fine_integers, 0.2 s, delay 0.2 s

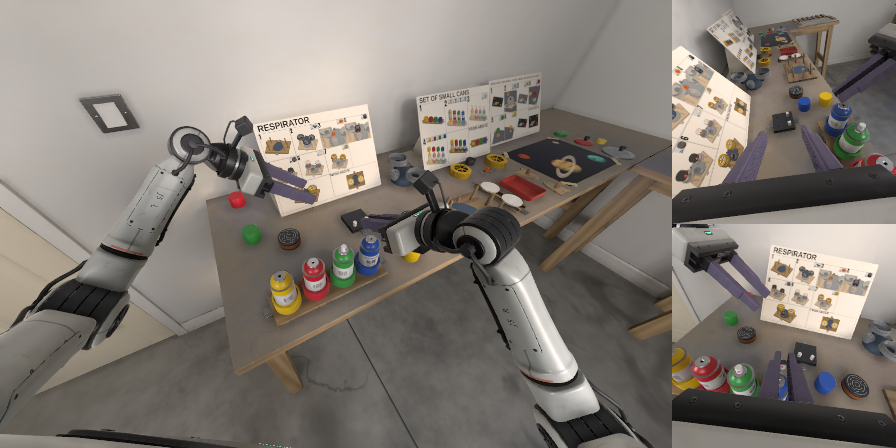R 533 -32 167, 64 52 -57, 63 -77 0, 12. L 609 134 188, 39 -69 -61, -87 -50 0, 63. Base. Head 6 45. Camera 151 8 533, 71 7 -70, 10 -99 0
53307,-3210,16708,-23862,-8566,-12548,1161,60889,13374,18754,21476,-12436,10523,6298,0,0,0,1017,7825

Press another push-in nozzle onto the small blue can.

51828,-3558,16404,-23911,-8496,-12558,18,60906,13378,18728,21494,-12435,10519,6298,0,1,0,1013,7818
